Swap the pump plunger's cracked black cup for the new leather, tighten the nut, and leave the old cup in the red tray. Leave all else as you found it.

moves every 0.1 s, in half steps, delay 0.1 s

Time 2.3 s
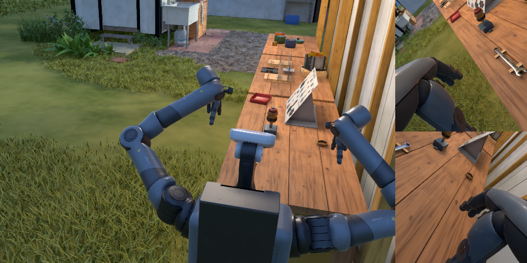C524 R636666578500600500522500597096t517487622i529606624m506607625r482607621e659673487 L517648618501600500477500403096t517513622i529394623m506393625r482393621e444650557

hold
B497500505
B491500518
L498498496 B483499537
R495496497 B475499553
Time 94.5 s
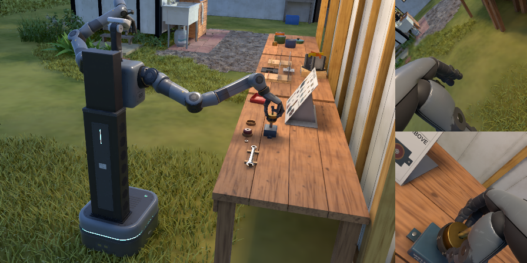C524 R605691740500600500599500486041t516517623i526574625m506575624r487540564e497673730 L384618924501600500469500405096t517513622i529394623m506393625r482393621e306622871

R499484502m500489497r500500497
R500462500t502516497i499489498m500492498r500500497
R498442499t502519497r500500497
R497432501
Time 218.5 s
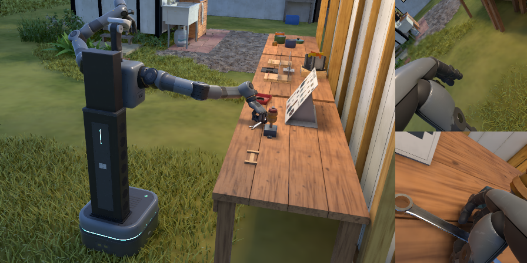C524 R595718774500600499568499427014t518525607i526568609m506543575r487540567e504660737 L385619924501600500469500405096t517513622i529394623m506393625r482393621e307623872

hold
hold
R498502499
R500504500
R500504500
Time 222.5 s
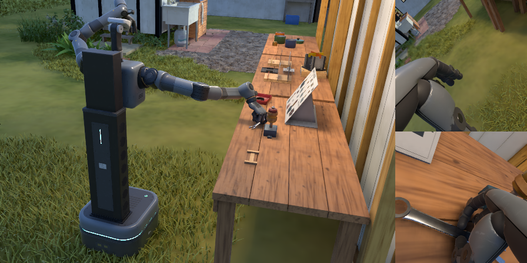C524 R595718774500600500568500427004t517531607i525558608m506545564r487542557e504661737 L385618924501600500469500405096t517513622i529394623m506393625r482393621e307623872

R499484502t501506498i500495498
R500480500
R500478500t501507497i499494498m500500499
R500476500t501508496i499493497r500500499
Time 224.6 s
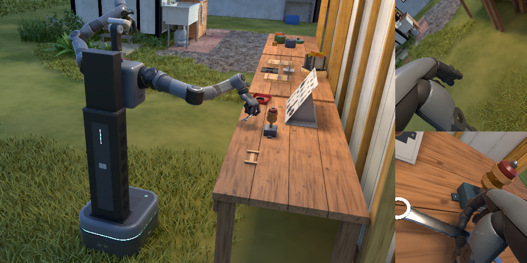C524 R581705770501600500570500428003t517531608i525557609m506545564r486543557e495663724 L385618924501600500469500405096t517513622i529394623m506393625r482393621e307623872

R478496427499484502500e445548459
R482498424500484500500e445560468
R482498424500484500500e444558474
R483498423499486502500e446544477
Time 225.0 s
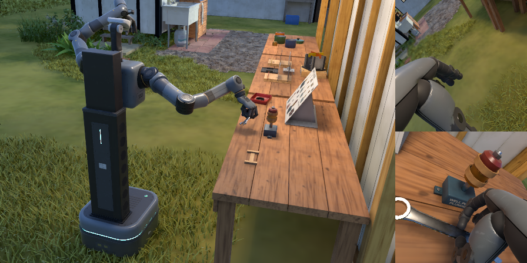C524 R575705754500600501578500437003t517531608i525557609m506545564r486543557e483673714 L385618924501600500469500405096t517513622i529394623m506393625r482393621e307623872

R483496423497486501500e449542484
R483498423498484499500e450548491
R482498424500484500500e451540492
R484498425499484502500e458534496
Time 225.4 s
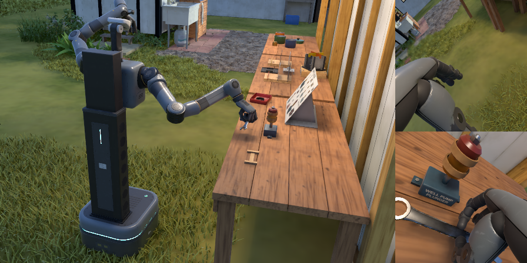C524 R571705737500600500585500447003t517531608i525557609m506545564r486543557e471683711 L385618924501600500469500405096t517513622i529394623m506393625r482393621e307623872

R486498425499486502500e465524496
R490500422501490503500t502510494i499494498m500500499r500500499
R494500420501496503500e483506497
R497502422501500505500e496512507
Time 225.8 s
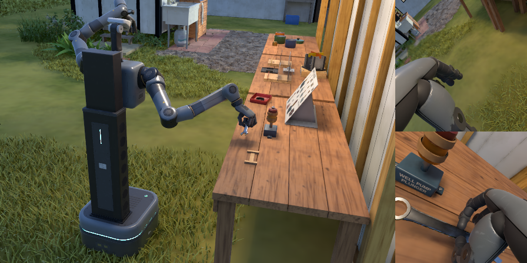C524 R568705718498600501590502456003t517531608i525557609m506545564r486543557e463689709 L385618924501600500469500405096t517513622i529394623m506393625r482393621e307623872

R500504421503500506500
R502504422501500505500
R502502422501500505500
R500500421501500505500
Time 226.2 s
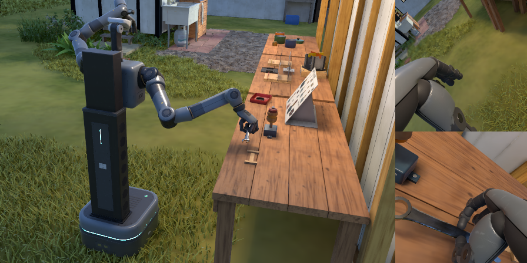C524 R568706703494600503590507457003t517531608i525557609m506545563r486543556e463688709 L385618924501600500469500405096t517513622i529394623m506393625r482393621e307623872

R502500422501500505500
R502502422501500505500e523488504
R502502422501502505500e528490507
R502504422501502505500
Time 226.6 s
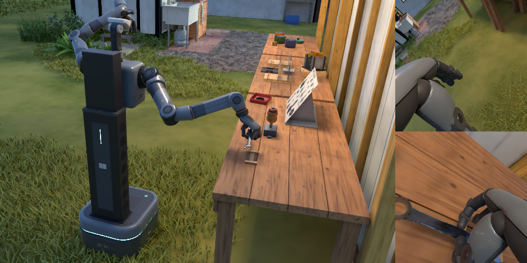C524 R568707685489599505590512457003t517531608i525557609m506545563r486543556e467684709 L385618924501600500469500405096t517513622i529394623m506393625r482393621e307623872

R502502422501500505500
R501504427501500505500
R501508436501500505500
R500516461
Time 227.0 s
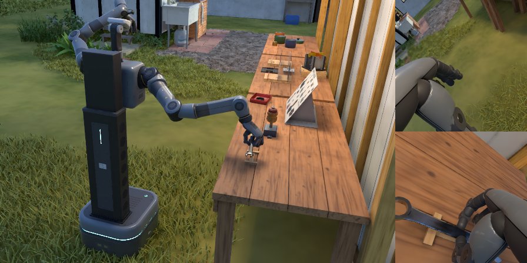C524 R568708669485599507589517457003t517531608i525557609m506545563r486543556e473677709 L385618924501600500469500405096t517513622i529394623m506393625r482393621e307623872

R500520484
R499518497
R500514500
hold
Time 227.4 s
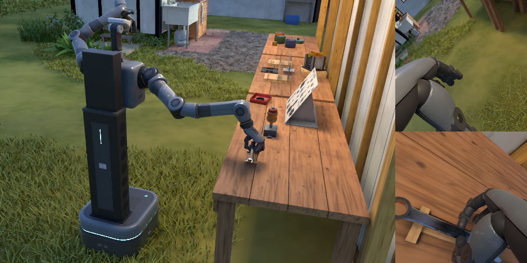C524 R568712663483598508589518457003t517531608i525557609m506545563r486543556e476675710 L385618924501600500469500405096t517513622i529394623m506393625r482393621e307623872

hold
hold
hold
hold
R499500502
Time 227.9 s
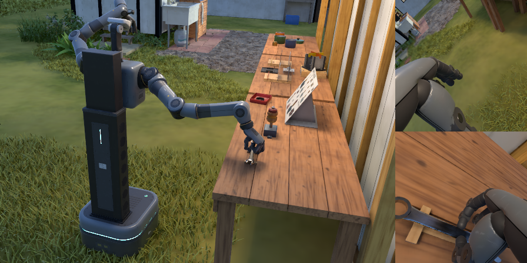C524 R568713663484598507589518457003t517531608i525557609m506545563r486543556e476675710 L385618924501600500469500405096t517513622i529394623m506393625r482393621e307623872

R499504502
R500504500
R500504500
R500504500
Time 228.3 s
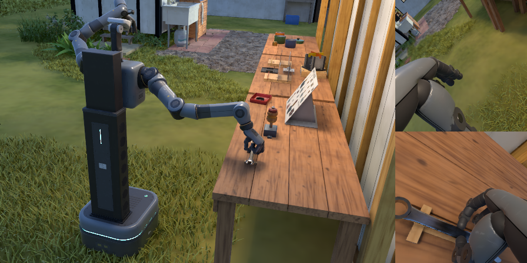C524 R568714663484598507588518457003t517531608i525557609m506545563r486543556e476676710 L385618924501600500469500405096t517513622i529394623m506393625r482393621e307623872

R498504499
R498502499t503510494
R500504500
R500504500
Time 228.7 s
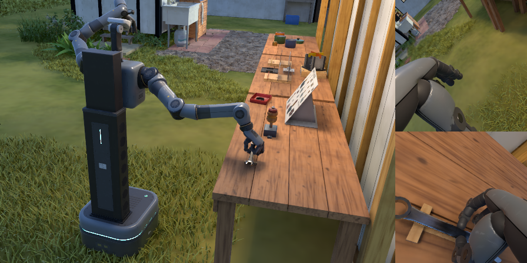C524 R568715663484598507589518457003t517531608i525557609m506545563r486543556e476676710 L385618924501600500469500405096t517513622i529394623m506393625r482393621e307623872

R500504500
R499504502
R499504502
R500502500
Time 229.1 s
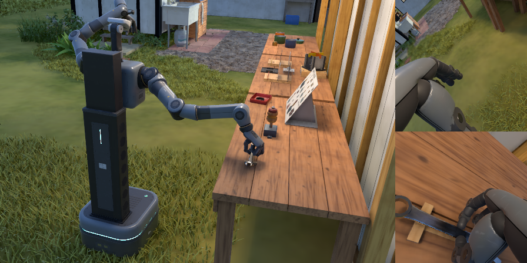C524 R568717664484598507589518457003t517531608i525557610m506545563r486543556e476677710 L385618924501600500469500405096t517513622i529394623m506393625r482393621e307623872

R500504500
R500504500
R500504500
R500504500
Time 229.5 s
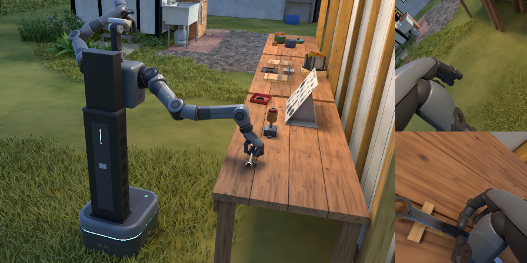C524 R568718663483598507588518457003t517531608i525557610m506545563r486543556e476677710 L385618924501600500469500405096t517513622i529394623m506393625r482393621e307623872

hold
R498502499
hold
hold
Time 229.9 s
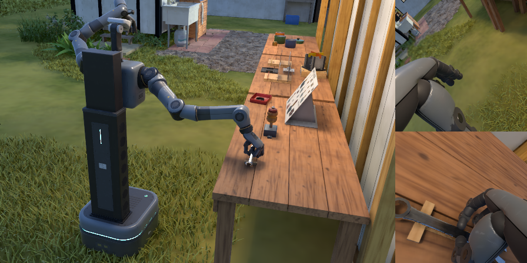C524 R568718663484598507588518457003t517531608i525557610m506545563r486543556e476677711 L385618924501600500469500405096t517513622i529394623m506393625r482393621e307623872

R499498502
hold
R500498500
hold
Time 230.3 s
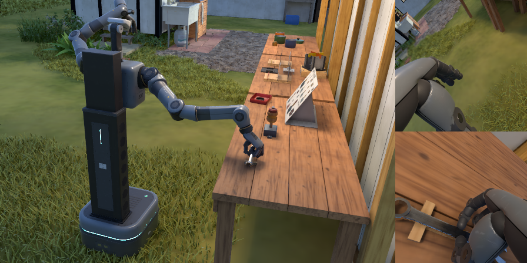C524 R568718663484598507588518457003t517531608i525558610m506545563r486543556e475677710 L385618924501600500469500405096t517513622i529394623m506393625r482393621e307623872

R500500500
R500502500
R500504500
R500498500
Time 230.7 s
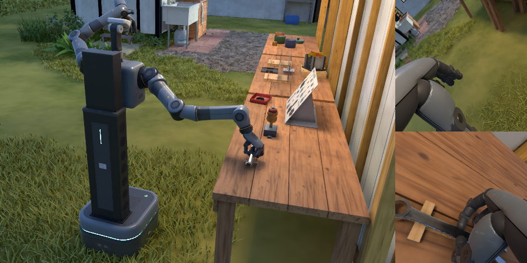C524 R568718663484598507589518457003t517531608i525557610m506545563r486543556e476677711 L385618924501600500469500405096t517513622i529394623m506393625r482393621e307623872

hold
hold
hold
hold
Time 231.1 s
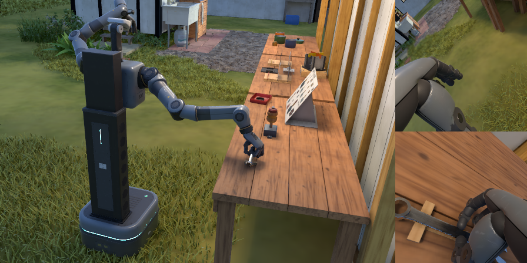C524 R568718663484598507588518457003t517531608i525558610m506545563r486543556e476677711 L385618924501600500469500405096t517513622i529394623m506393625r482393621e307623872

hold
Rt502505497i500496498
Rt500501500i500499500
Rt500499500i500501500
Rt500498500i500502500
Rt500498500i500503500
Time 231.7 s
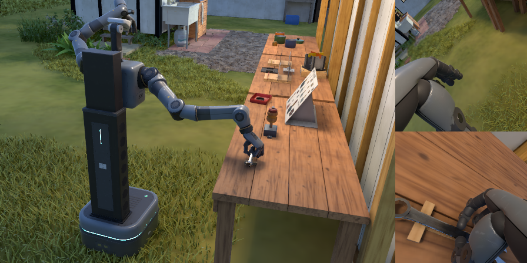C524 R568718663484598507589518457004t517530608i525558610m506545563r486543556e476677711 L385618924501600500469500405096t517513622i529394623m506393625r482393621e307623872

Rt500497500i500503500
Rt500492500i501510500m500499504r500499504
Ri501510499m500499507r500499505
Rt500496500m500499509r500499505
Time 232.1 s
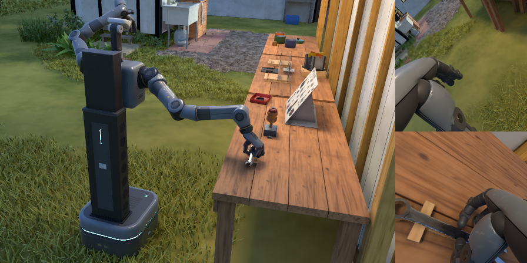C524 R568718663484598507588518457010t517527608i525562610m506544564r486542557e476677711 L385618924501600500469500405096t517513622i529394623m506393625r482393621e307623872

Ri500503499m500500506r500499505
R499498502m500500505r500499505
R499492502r500499504
R500482500
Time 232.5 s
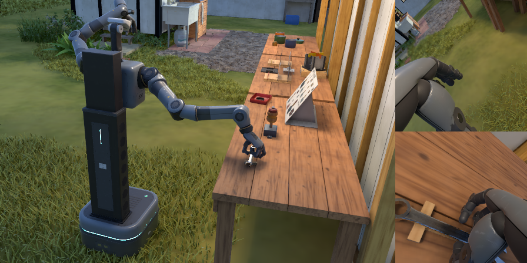C524 R568718664484598507589518457017t517523608i526570609m506543573r487541564e476677710 L385618924501600500469500405096t517513622i529394623m506393625r482393621e307623872

R500476500r500500501
R500474500r500500501
R500476500
R495476501499496497500
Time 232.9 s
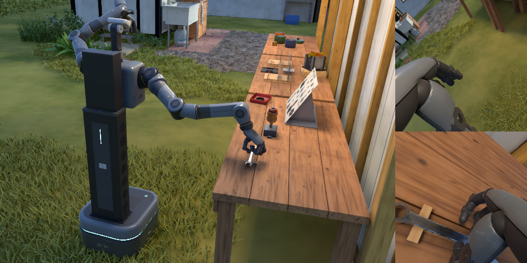C524 R568713664484598507588518457017t517523608i526570609m506543575r487540566e476675710 L385618924501600500469500405096t517513622i529394623m506393625r482393621e307623872

R483472506497488489500
R472468509496482484500
R466464510494478483500e453542493
R469466510495478485500e466540503
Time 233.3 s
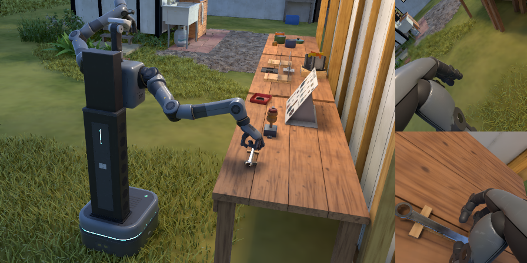C524 R564707665492600503594509466017t517523608i526570609m506543575r487540567e466681707 L385618924501600500469500405096t517513622i529394623m506393625r482393621e307623872

R477476507495484488500
R488486505498492492500
hold
hold
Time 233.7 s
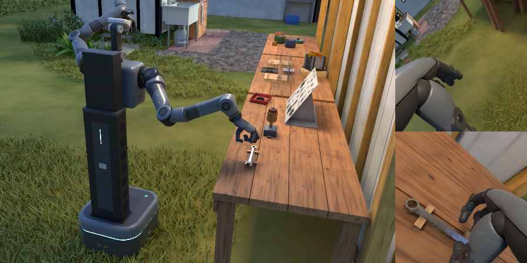C524 R561702666500600500597500475017t517523608i526570609m506543575r487540567e462685707 L385618924501600500469500405096t517513622i529394623m506393625r482393621e307623872

hold
hold
Rt500500501i500501502m500501501
Rt500495507i500508510m500502512
Rt500482515i502522516m500511532
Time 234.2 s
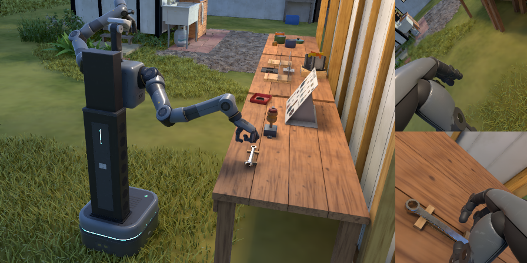C524 R561702666500600500597500475018t517522609i526571610m506544575r487540567e462685707 L385618924501600500469500405096t517513622i529394623m506393625r482393621e307623872

Rt500473514i502529513m500539546
Rt500471507i502523505m500559537
Rm500546518
Rt500490498i501506498m500530502
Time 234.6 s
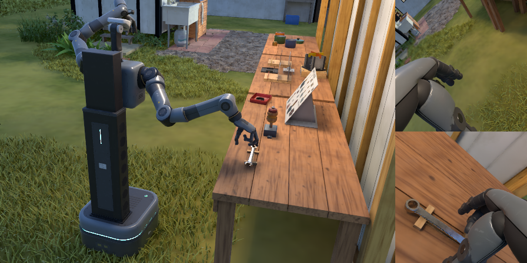C524 R561702666500600500597500475075t517497624i528600625m506577622r487540567e462685707 L385618924501600500469500405096t517513622i529394623m506393625r482393621e307623872

Rm500512499
hold
hold
R504504500t500504501i500495501m500494500
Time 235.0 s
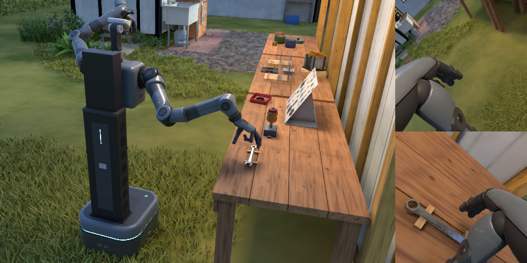C524 R561702666500600500597500475096t517487622i529605624m506607625r487540567e462685707 L385618924501600500469500405096t517513622i529394623m506393625r482393621e307623872

R509508501t500510502i499490501m500488500
R513512501t500511501i499490500m500488500
R515514502t500513501i499492499m500488500
R515514502t500512500i499493499m500488500
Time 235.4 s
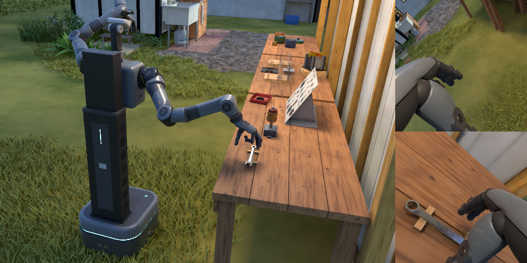C524 R562703666500600500597500475083t517496624i528594626m506596625r487540567e463685708 L385618924501600500469500405096t517513622i529394623m506393625r482393621e307623872

R516514500t500512500i499489500m500488500
R516514500500502500500t500512500i499489500m500488500
R515514502t500501500i500499500m500499500
R511514502t500506500i500498500m500497500r500500499
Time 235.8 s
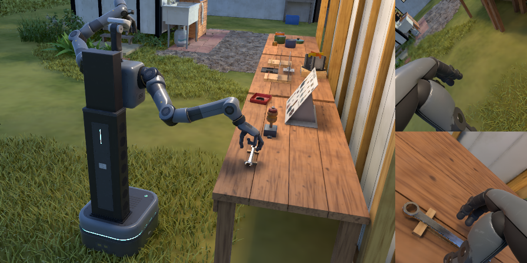C524 R566707666500600500597500475056t517510624i527583625m506582625r487540567e466685709 L385618924501600500469500405096t517513622i529394623m506393625r482393621e307623872

R509514501t500502500i500496500m500497500r500499500
R504516500i500495500m500496500r500500501
R503516499t500499500i500500499m500499500r500500501
R500514500t500506499i500498499m500497499r500500499
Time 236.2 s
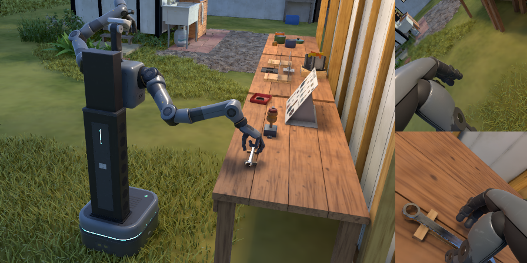C524 R568710667500600500597500475049t517514624i526579625m506579625r487540567e467685710 L385618924501600500469500405096t517513622i529394623m506393625r482393621e307623872

R500512500t500501500i500499500m500499500r500500499
R498516499t500503500i500498501m500498500
R498520499t500499500m500501500
R500518500m500501500r500500501
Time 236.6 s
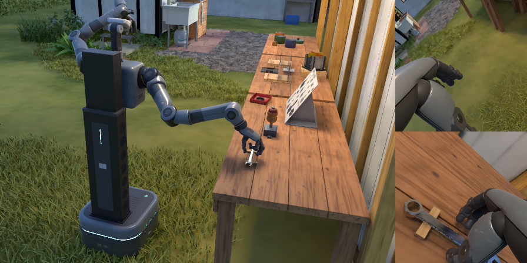C524 R568713667500600500597500475045t517516624i526578625m506577624r487540566e467687710 L385618924501600500469500405096t517513622i529394623m506393625r482393621e307623872

R500512500
R500506500
hold
hold
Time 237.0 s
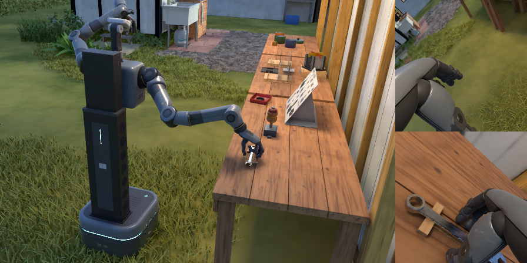C524 R568716667500600500597500475046t517516623i526578625m506578624r487540567e467688711 L385618924501600500469500405096t517513622i529394623m506393625r482393621e307623872

hold
R500502500
hold
R500504500
R500504500
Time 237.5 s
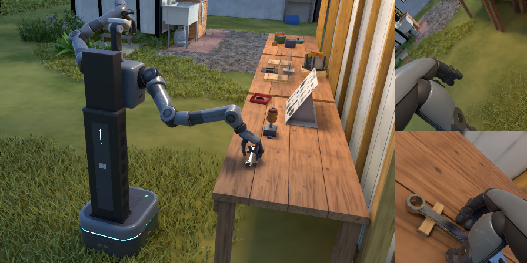C524 R568717667500600500597500475046t517515623i526578625m506578624r487540567e467688711 L385618924501600500469500405096t517513622i529394623m506393625r482393621e307623872

R500506500
hold
R500504500
R500500500
hold
